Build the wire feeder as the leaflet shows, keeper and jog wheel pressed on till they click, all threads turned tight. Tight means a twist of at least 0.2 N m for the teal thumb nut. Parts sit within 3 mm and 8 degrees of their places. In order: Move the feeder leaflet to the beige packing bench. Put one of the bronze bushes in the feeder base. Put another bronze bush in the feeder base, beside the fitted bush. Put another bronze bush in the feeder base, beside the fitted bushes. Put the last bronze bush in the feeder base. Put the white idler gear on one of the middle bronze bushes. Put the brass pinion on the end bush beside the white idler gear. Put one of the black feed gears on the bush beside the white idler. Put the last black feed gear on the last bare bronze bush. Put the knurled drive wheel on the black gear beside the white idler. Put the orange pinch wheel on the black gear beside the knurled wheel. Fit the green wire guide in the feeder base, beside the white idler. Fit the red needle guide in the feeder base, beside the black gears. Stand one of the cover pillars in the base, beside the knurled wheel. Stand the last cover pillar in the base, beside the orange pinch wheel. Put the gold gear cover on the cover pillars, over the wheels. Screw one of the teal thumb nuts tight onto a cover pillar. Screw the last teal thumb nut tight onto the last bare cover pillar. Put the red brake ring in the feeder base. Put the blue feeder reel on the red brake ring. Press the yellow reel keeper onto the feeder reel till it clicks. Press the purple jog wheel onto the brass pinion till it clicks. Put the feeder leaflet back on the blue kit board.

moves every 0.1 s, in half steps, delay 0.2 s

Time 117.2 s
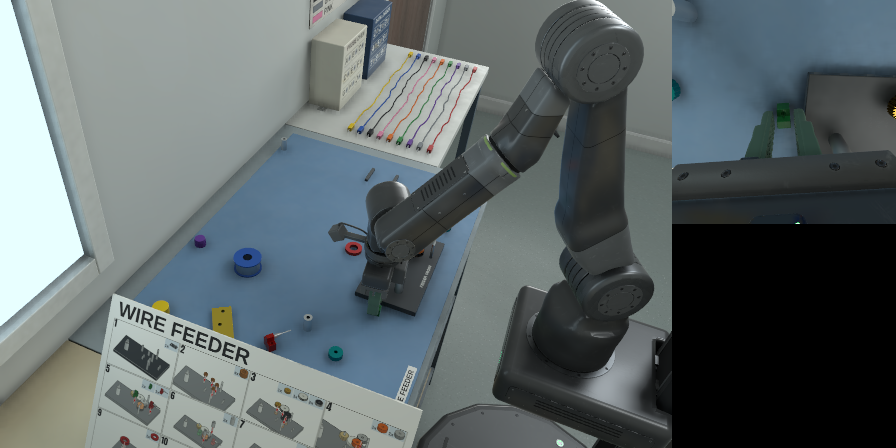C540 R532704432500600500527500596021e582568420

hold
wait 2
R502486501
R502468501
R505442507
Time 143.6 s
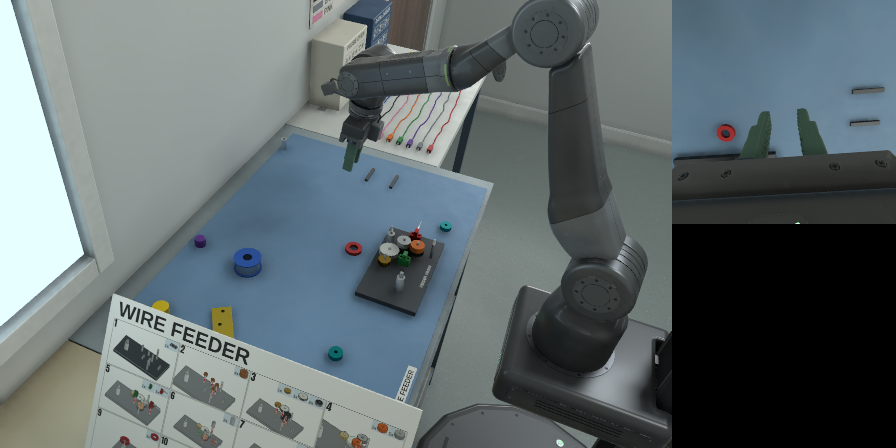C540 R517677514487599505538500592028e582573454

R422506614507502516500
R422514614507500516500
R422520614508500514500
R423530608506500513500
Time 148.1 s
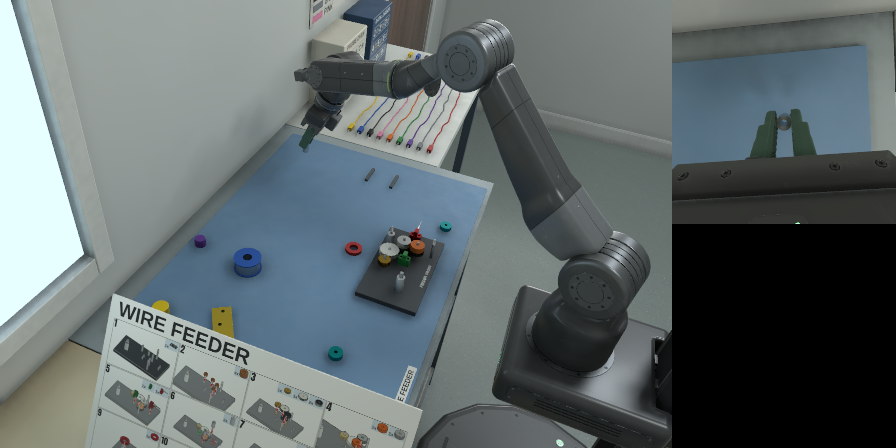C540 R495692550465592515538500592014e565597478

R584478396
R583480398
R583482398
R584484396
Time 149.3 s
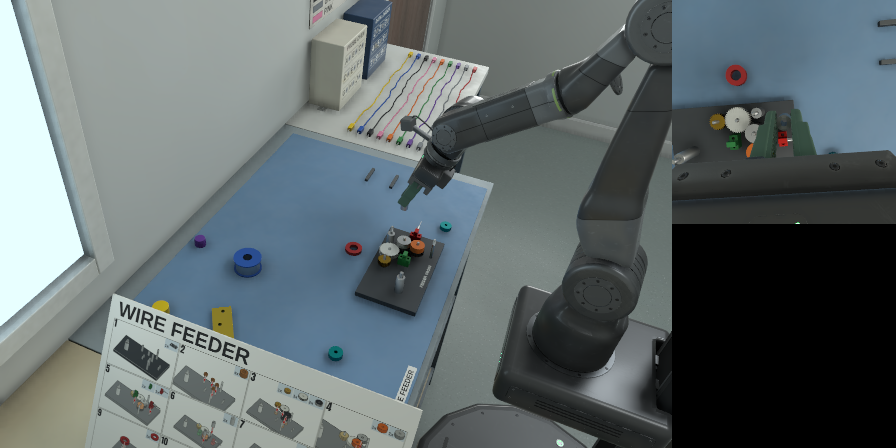C540 R552682483465593515538500592014e617559430

R545508443
R527514465
R515516483
R504510493
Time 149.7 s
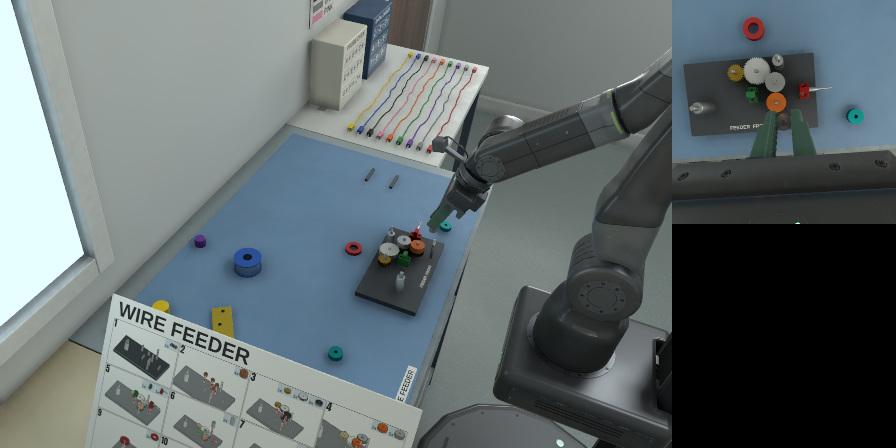C540 R562683471465593514538500592014e628559423

R501504498
hold
hold
hold
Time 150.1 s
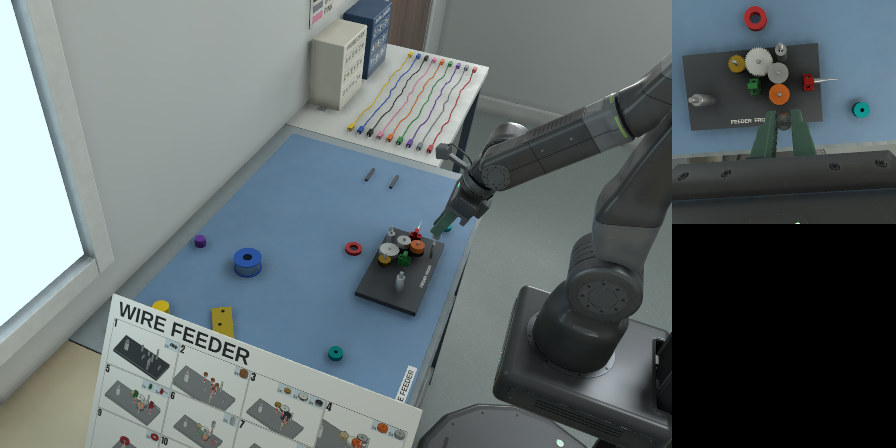C540 R563685469465593514538500592014e628559423

hold
R499500502
R498502503
hold
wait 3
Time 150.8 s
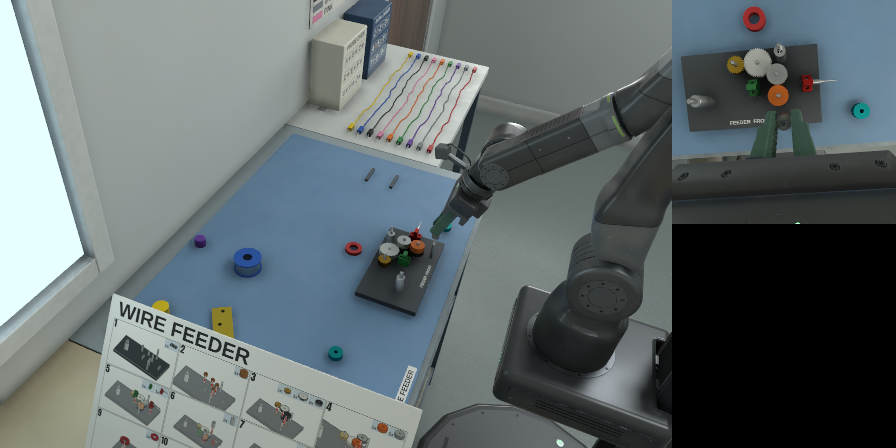C540 R563685470465593514538500592014e627559424

R498502499
R498506499
R501510498
R501510498
R500510500
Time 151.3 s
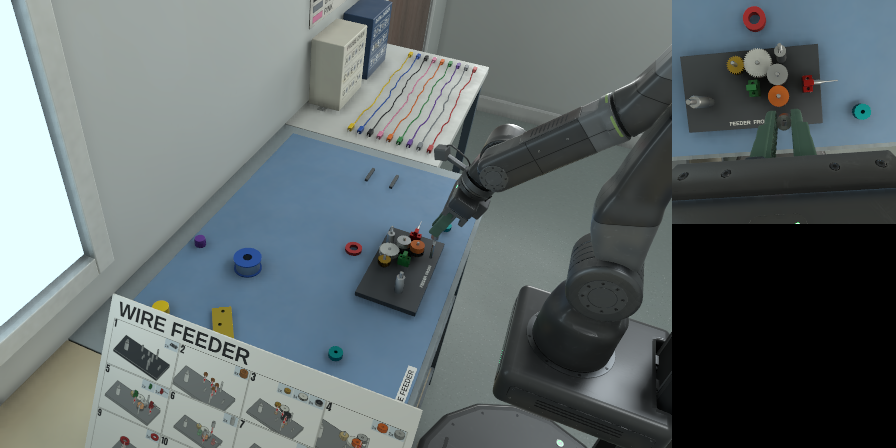C540 R562686470465593514538500592014e626559424

R500510500
R500510500
R500510500
R500510500
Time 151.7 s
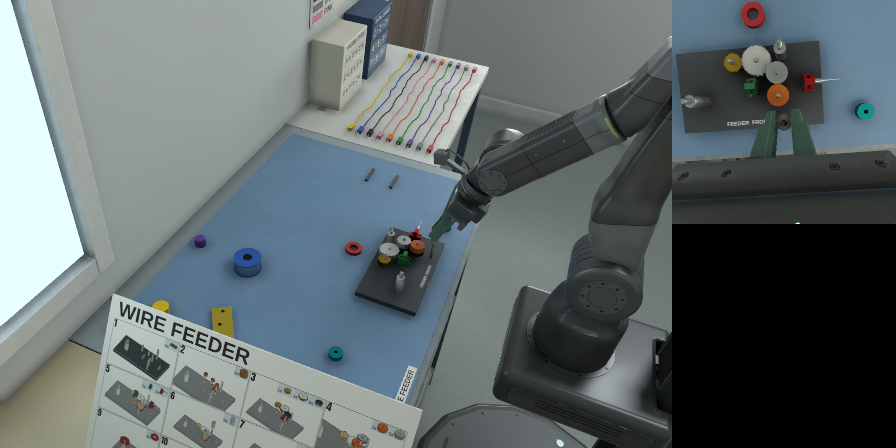C540 R563688469465593514538500592014e624559425

R500510500
R500510500
R500510500
R500510500
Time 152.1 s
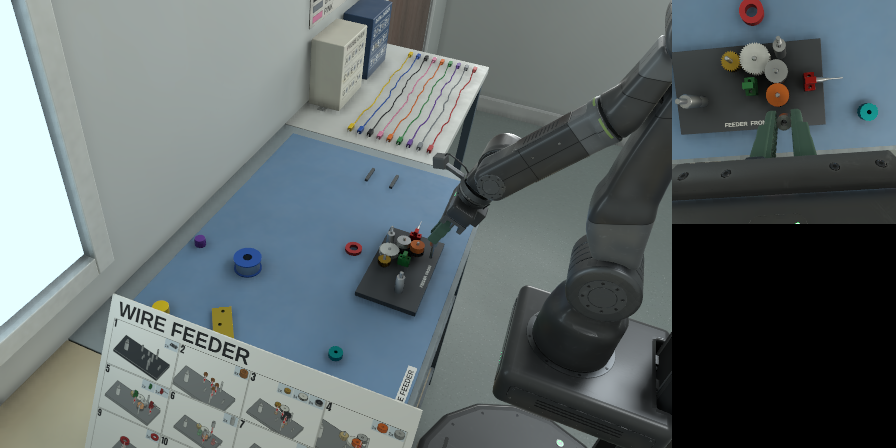C540 R563691470465593514538500592014e621559427

R500510500
R500510500
R500510500
R500510500
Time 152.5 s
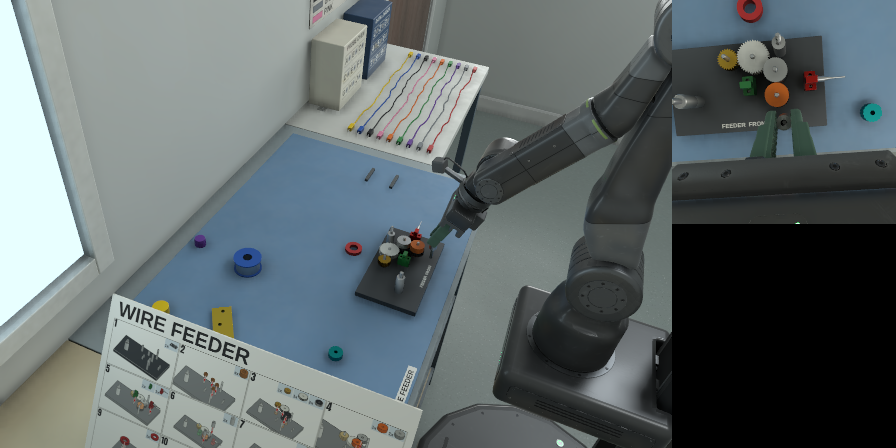C540 R563693470465593514538500592014e617559428

R500510500
R500510500
R500510500
R500510500
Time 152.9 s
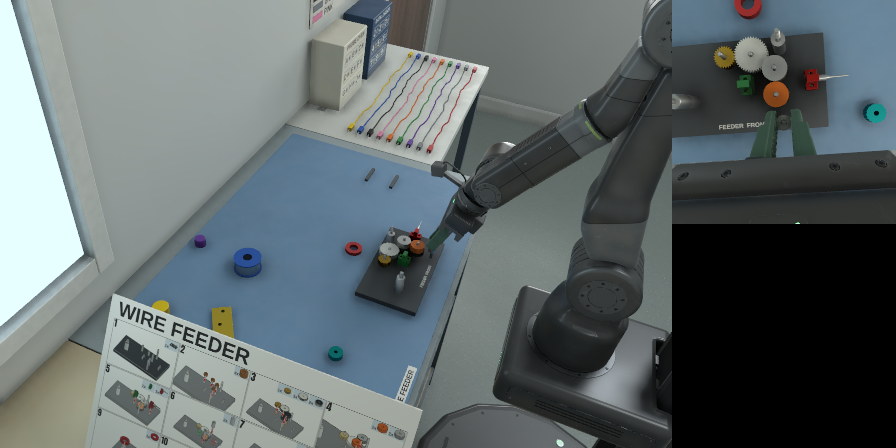C540 R563695470465593514538500592014e615560429

R500510500
R500510500
R500510500
R500510500
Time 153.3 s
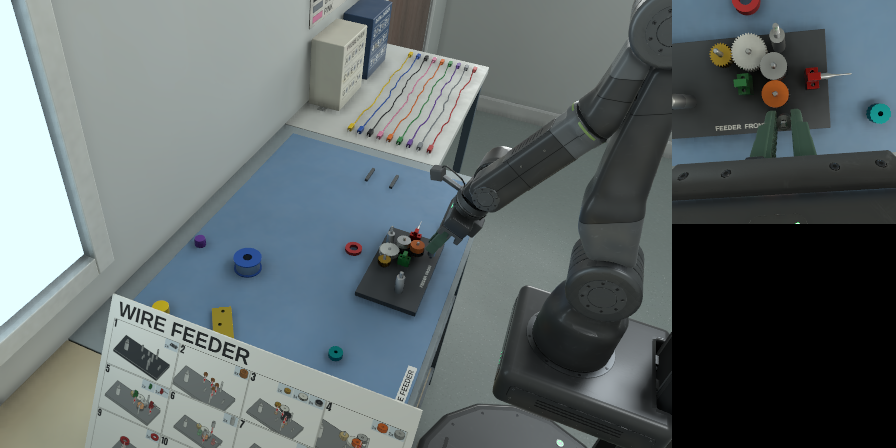C540 R563698470465593514538500592014e611560431

R500508500
hold
R500502500
hold
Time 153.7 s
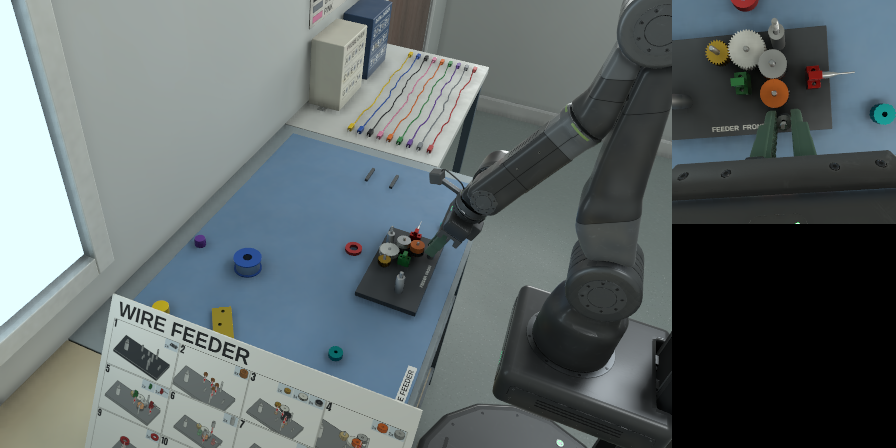C540 R563699470465593514538500592014e608561432

hold
R501500498500500500510
R501500498500500500508
R500500500
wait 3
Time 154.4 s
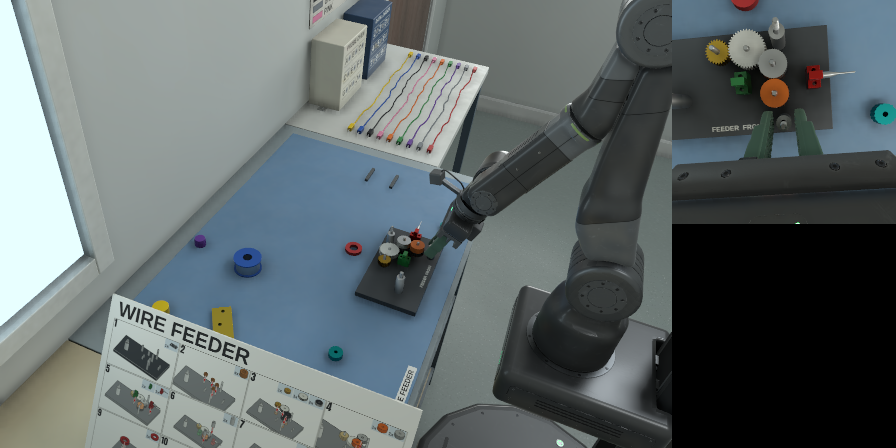C540 R563700470465593514538500592022e608561432

R501492498
R501476498
R498452499500502500500
R493424496500504500500
R476410486498508499500
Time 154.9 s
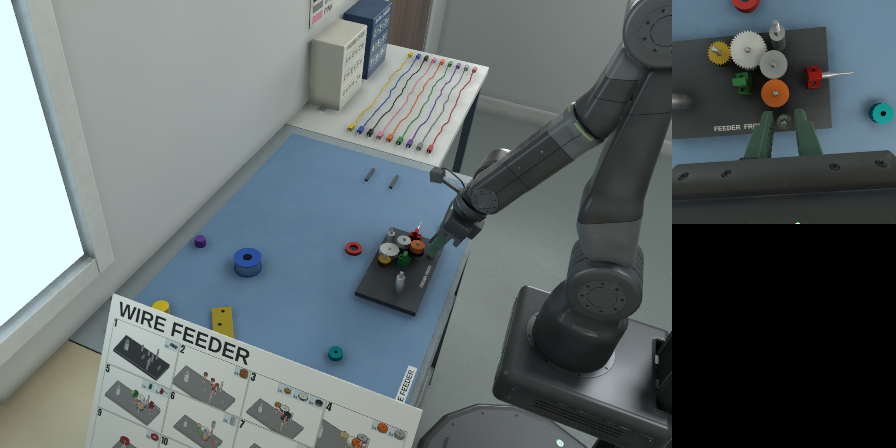C540 R563697470465593514538500592022e611560431

R442418468496514495500
R412436456495520493500
R398456449496524491500
R395470446494526490526
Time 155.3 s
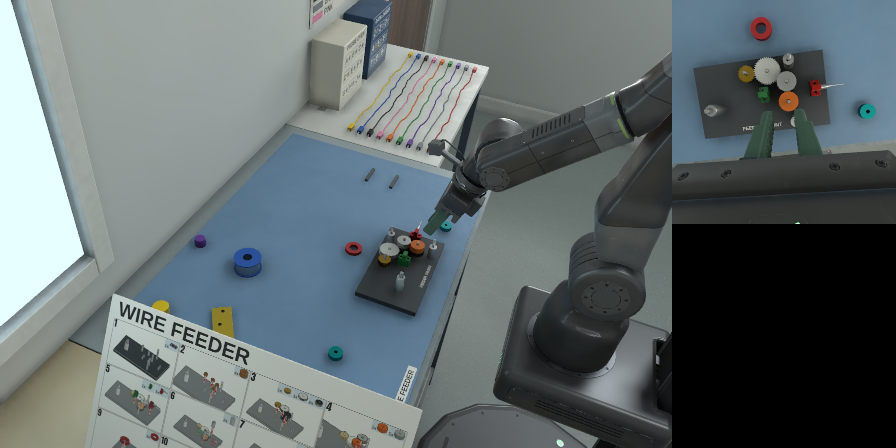C540 R557680466468593515544501590022e629559423

R392480444492528490500
R392488444491530492500
R394494443491530492500
R396496444491530492500
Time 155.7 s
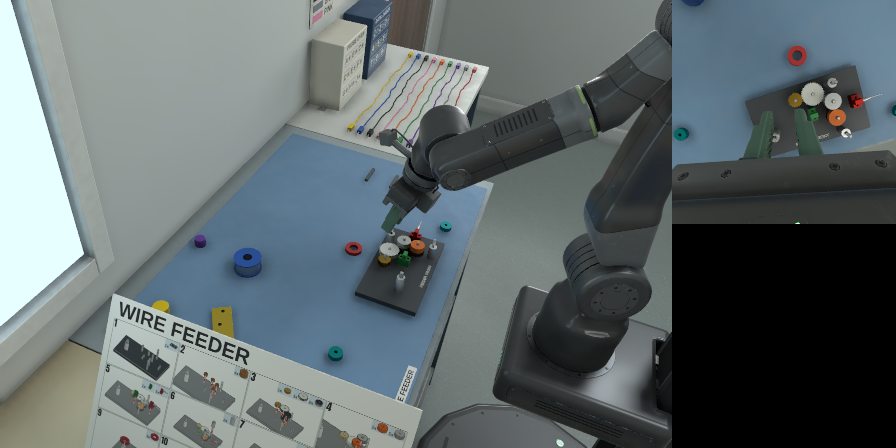C540 R534672455478596517561500579032e617559425

R396500444489532491500
R396504444488532493500
R394510443490532494500
R397514442489532496500
